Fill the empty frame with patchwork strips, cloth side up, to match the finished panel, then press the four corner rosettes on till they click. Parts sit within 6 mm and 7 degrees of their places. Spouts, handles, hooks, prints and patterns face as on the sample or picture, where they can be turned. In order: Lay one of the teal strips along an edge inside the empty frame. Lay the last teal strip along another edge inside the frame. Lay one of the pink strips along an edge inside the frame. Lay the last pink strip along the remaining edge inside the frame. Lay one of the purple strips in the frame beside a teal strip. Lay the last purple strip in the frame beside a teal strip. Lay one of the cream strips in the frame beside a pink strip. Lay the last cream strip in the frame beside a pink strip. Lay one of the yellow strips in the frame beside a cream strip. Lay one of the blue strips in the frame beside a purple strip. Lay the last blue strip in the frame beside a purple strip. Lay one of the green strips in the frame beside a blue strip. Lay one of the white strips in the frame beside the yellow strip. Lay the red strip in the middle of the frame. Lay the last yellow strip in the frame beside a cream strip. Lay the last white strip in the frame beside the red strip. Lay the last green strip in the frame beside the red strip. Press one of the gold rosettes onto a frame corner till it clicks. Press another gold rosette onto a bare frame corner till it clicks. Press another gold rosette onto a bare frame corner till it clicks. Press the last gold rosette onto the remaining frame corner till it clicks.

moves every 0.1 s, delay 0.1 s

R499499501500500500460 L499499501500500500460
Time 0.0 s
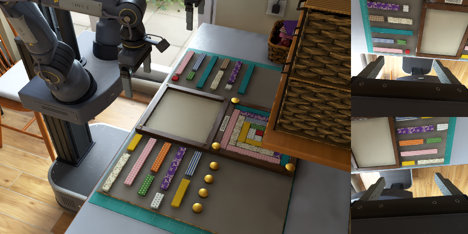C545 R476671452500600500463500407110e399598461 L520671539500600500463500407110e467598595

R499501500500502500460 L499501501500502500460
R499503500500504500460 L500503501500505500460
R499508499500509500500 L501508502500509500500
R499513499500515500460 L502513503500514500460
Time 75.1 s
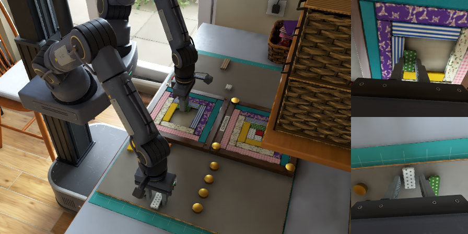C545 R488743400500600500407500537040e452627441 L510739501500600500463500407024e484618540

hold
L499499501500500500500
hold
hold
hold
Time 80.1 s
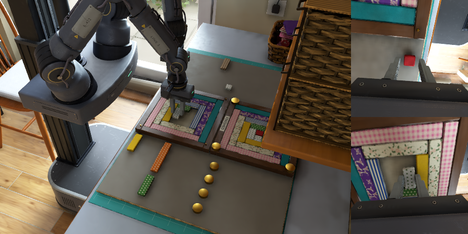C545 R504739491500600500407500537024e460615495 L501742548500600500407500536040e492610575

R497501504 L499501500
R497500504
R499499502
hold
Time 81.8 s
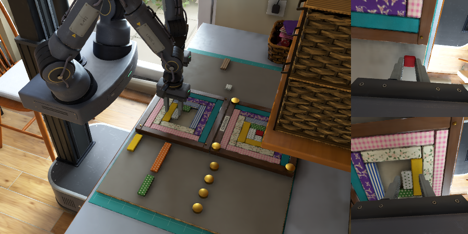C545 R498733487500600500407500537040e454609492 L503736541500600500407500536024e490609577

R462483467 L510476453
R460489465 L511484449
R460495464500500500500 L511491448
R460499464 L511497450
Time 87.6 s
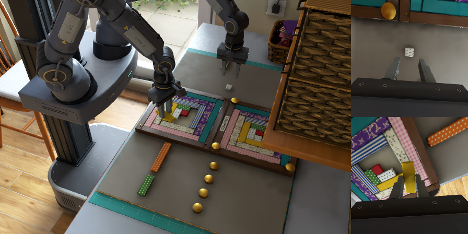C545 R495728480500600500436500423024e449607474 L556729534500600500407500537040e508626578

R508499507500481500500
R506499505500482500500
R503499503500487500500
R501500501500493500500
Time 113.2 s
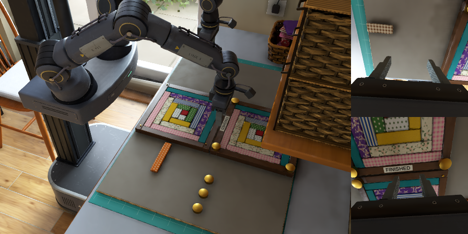C545 R540728467500600500463500407044e472630469 L535719556500600500463500407079e485605583

R486499447
R486499447
R486499446
R486500447
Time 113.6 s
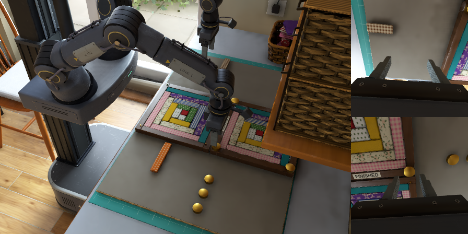C545 R534728444500600500463500407044e468631458 L535719556500600500463500407079e485605583

R487499450
R487499454
R489499462
R492499472
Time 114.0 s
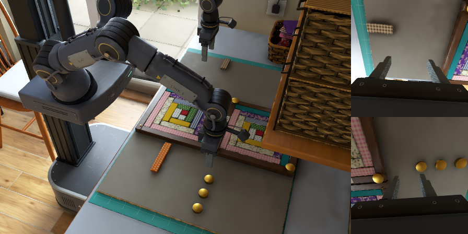C545 R530728424500600500463500407044e464633449 L535719556500600500463500407079e485605583

R495499483
R497500492
hold
R499499500
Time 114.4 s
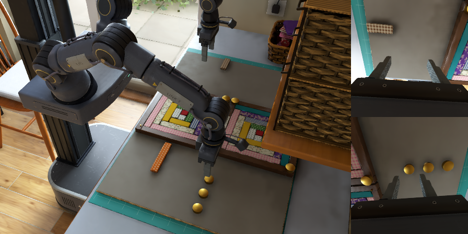C545 R528728419500600500463500407044e464634446 L535719556500600500463500407079e485605583

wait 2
R500501500
R500505500
R499511501
R499516501
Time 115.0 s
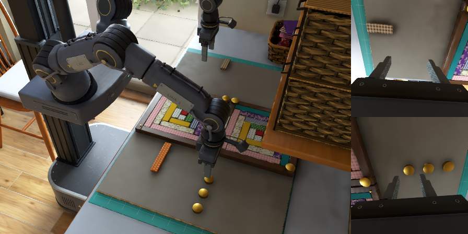C545 R529731419500600500463500407044e464636446 L535719556500600500463500407079e485605583

R499519501
R500520501
R500519501
R500515500
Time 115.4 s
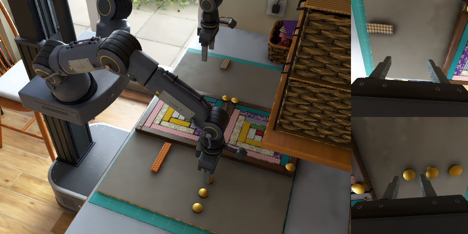C545 R529738419500600500463500407044e466639446 L535719556500600500463500407079e485605583

R499513500
R499508500
R499504500
hold
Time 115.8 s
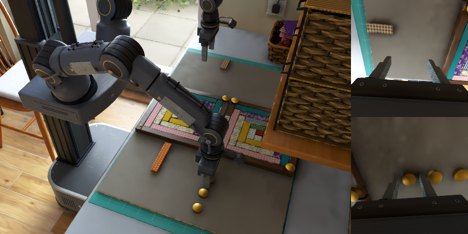C545 R529744419500600500463500407044e468643445 L535719556500600500463500407079e485605583

hold
R499499501500500499460
R499499501500500499460
R499499501500500500460
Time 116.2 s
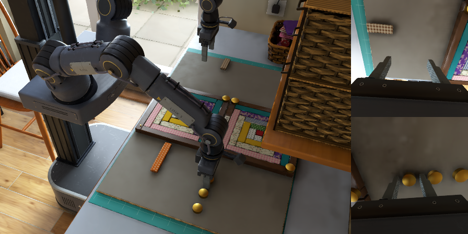C545 R529744419500600500463500407044e467642445 L535719556500600500463500407079e485605583

hold
R500499500500500500470
hold
hold
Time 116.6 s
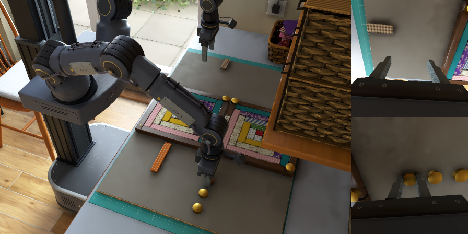C545 R529744419500600500463500407029e467642445 L535719556500600500463500407079e485605583

R498497503
R497494506
R496487513
R493479521
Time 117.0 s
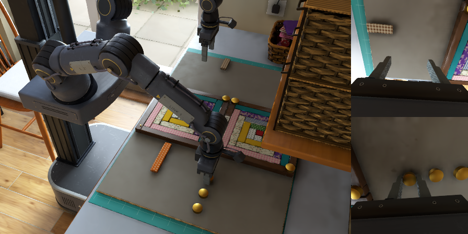C545 R528741422500600500463500407029e466639446 L535719556500600500463500407079e485605583

R490472532
R487470541
R485477548
R484485552
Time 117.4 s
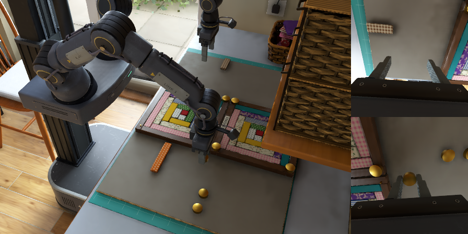C545 R523730438501600500463500407029e461625454 L535719556500600500463500407079e485605583

R484493552
R484497552
R484499553
R484499553
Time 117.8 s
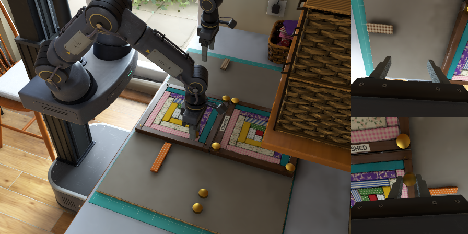C545 R516729461500600500463500407029e458617464 L535719556500600500463500407079e485605582

R484499552
R484499553
R484499552
R484500552
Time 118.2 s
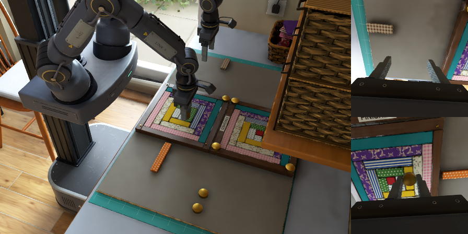C545 R510729483500600500463500407029e456612476 L535719556500600500463500407079e485605582

R483500553
R483500552
R484499553
R484499553
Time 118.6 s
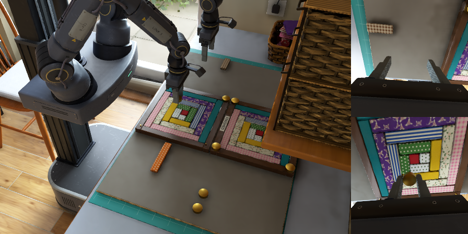C545 R503729506500600500463500407029e455610489 L535719556500600500463500407079e485605582

R484499551
R485500548
R487500540
R489499533
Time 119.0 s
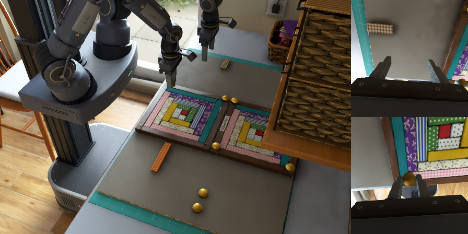C545 R497729524500600500463500407029e454609498 L535719556500600500463500407079e485605582

R493499521
R495500512
R497499505
hold
